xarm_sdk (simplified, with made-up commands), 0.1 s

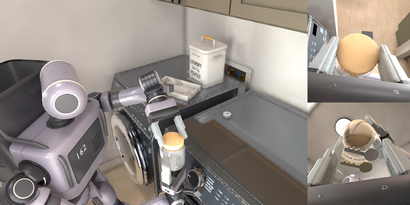R 485 -30 196, 0 0 100, 29 96 0, 78. L 486 -30 283, 49 -64 -59, -79 -62 2, 67. Camera 614 -565 768, -27 80 -54, 96 27 -7
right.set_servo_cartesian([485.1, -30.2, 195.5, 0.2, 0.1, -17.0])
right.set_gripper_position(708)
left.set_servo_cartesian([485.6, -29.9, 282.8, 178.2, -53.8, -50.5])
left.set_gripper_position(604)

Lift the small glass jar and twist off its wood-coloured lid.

right.set_servo_cartesian([484.5, -29.1, 192.5, -0.3, 1.1, -45.0])
right.set_gripper_position(617)
left.set_servo_cartesian([485.8, -29.8, 284.8, 179.5, -54.6, -48.6])
left.set_gripper_position(514)
